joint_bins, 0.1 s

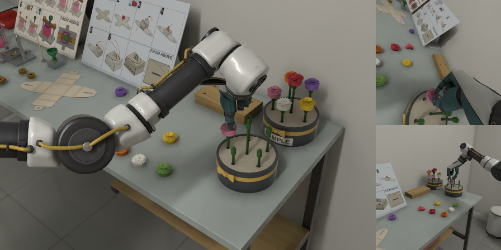R joints 54 52 51 63 -88 -52, 515 -606 143, 1 0 -100, 91 42 1, 3, tips 15 32 124, 16 56 124, 6 43 74, -10 40 66, -21 39 59. Torso joints 303. Base. Camera -220 -827 725, 72 32 -61, 37 -93 -5

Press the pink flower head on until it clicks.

127 128 130 129 128 129 23 128 128 128 128 128 128 128 128 128 128 128 128 128 128 128 128 128 128 128
